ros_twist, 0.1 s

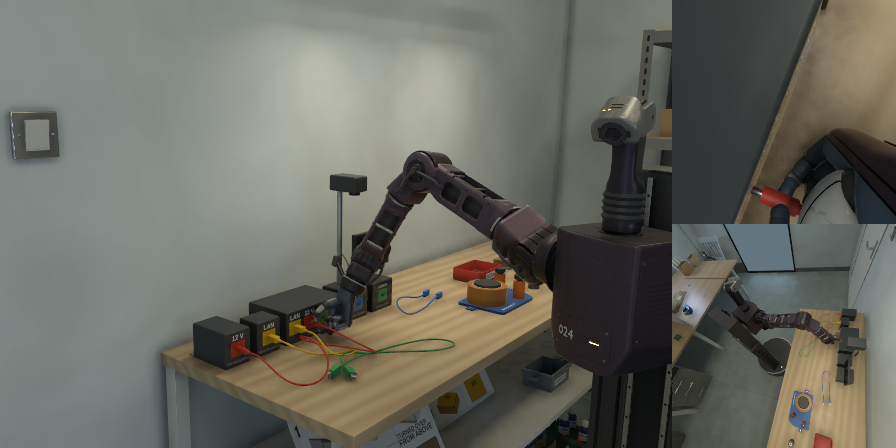R 347 -585 35, 92 1 -39, -38 -7 -92, 1, tips 14 29 90, 16 47 91, 5 38 53, -9 36 47, -18 35 43. Base. Camera 932 765 574, -42 -89 -20, -90 43 1

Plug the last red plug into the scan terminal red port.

twist: {linear: {x: 0.016, y: -0.015, z: 0.001}, angular: {x: 0.00, y: 0.00, z: 0.00}}
gripper: {position: 0.000}
thumb: {thumb_x: 0.001, thumb_y: 0.011, thumb_z: -0.011}
index: {index_x: 0.002, index_y: -0.002, index_z: -0.011}
middle: {middle_x: 0.000, middle_y: 0.000, middle_z: 0.000}
ring: {ring_x: 0.000, ring_y: 0.000, ring_z: 0.000}
little: {little_x: 0.000, little_y: 0.000, little_z: 0.000}
cmd_vel: {linear: {x: 0.000, y: 0.000}, angular: {z: 0.00}}
